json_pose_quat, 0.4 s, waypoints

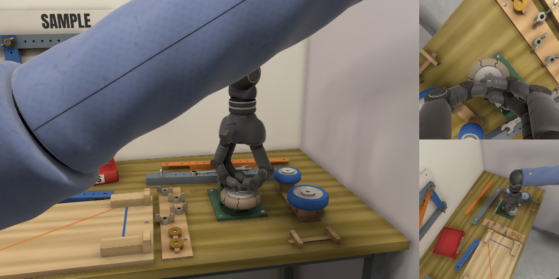R 417 -715 70, -1 0 -100, 81 59 -1, 4, tips 0 -15 159, 15 12 161, -15 9 160. Base. Camera -316 -415 434, 91 -28 -30, -30 -95 -2
{"arm": {"position": [0.417, -0.715, 0.070], "rotation": [0.003, -0.455, -0.891, 0.002], "gripper": 0.004, "thumb": [0.000, -0.015, 0.159], "index": [0.015, 0.012, 0.161], "middle": [-0.015, 0.009, 0.160]}, "base": [0.000, 0.000, 0.000]}

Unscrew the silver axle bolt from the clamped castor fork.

{"arm": {"position": [0.420, -0.711, 0.071], "rotation": [0.004, -0.138, -0.990, 0.002], "gripper": 0.000, "thumb": [0.000, -0.011, 0.157], "index": [0.015, 0.008, 0.159], "middle": [-0.015, 0.009, 0.159]}}
